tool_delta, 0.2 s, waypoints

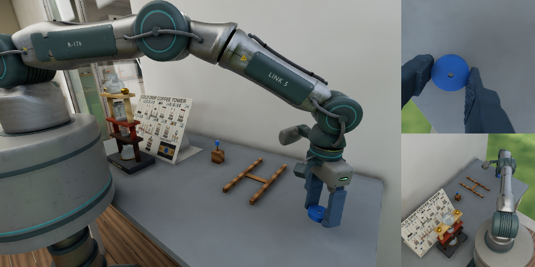R 258 366 422, -2 100 7, -17 -7 98, 48. Base. Camera 423, -3 34 94, 100 7 0

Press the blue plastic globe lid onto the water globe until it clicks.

R509509493500500500494 B500500500
